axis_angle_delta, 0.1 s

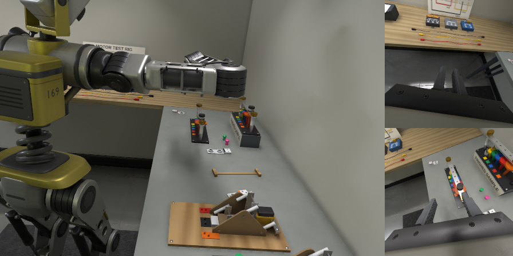R 448 -352 234, 70 9 -71, 13 -99 -1, 60. L 476 350 253, 79 3 -62, 3 -100 0, 17. Base. Camera -683 -571 535, 91 17 -37, 22 -97 10

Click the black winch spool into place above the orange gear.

done
